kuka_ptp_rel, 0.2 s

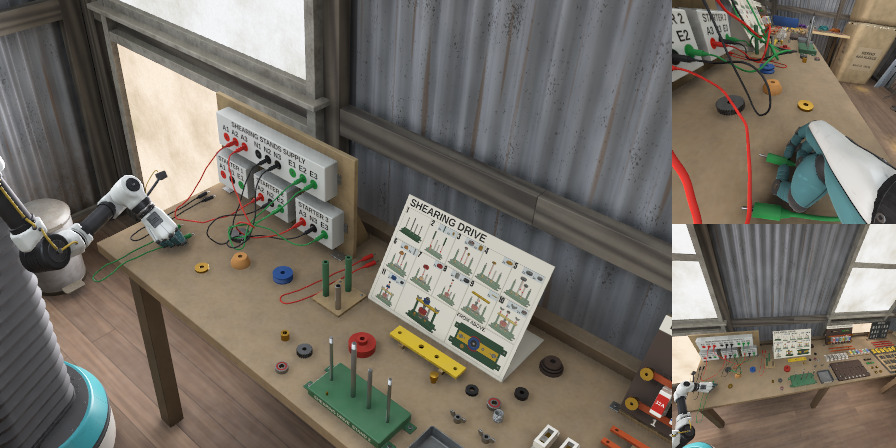R joints -2 23 93 -23 -94 137, 353 -509 -6, 39 -30 -87, -60 -80 0, 3, tips 18 35 103, 19 60 104, 6 45 63, -10 43 56, -22 42 50. Torso joints 397. Base. Camera -1045 -1499 1271, 76 28 -59, 34 -94 0

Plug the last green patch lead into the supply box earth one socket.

GRIP(0.0)
SET_thumb({thumb_x 0.5, thumb_y 3.2, thumb_z -0.6})
SET_index({index_x 0.0, index_y -2.7, index_z -0.5})
